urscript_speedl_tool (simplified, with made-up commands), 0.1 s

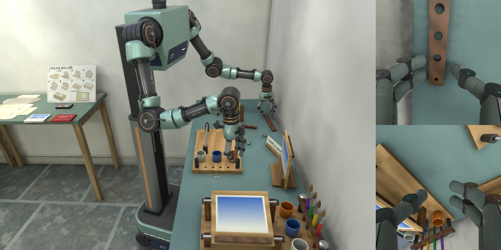R 146 574 786, 10 99 -3, 63 -4 78, 29, tips 0 -24 146, 12 23 146, -12 23 146. L 456 722 1431, 8 100 0, -100 8 2, 33, tips 0 26 146, 12 -25 146, -12 -25 147. Base. Camera 767, -3 48 88, 100 6 0

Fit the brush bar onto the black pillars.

right: speedl(in_tool([0.000, 0.000, 0.000, 0.00, 0.00, 0.00]), a=5)
right: rq_move(195)
right: set_thumb([0.000, 0.000, 0.000])
right: set_index([0.000, 0.000, 0.000])
right: set_middle([0.000, 0.000, 0.000])
left: speedl(in_tool([0.005, -0.003, 0.071, 0.00, 0.00, 0.00]), a=5)
left: rq_move(187)
left: set_thumb([0.000, 0.000, 0.000])
left: set_index([0.000, 0.000, 0.000])
left: set_middle([0.000, 0.000, 0.000])
set_base([0.000, 0.000, 0.00])
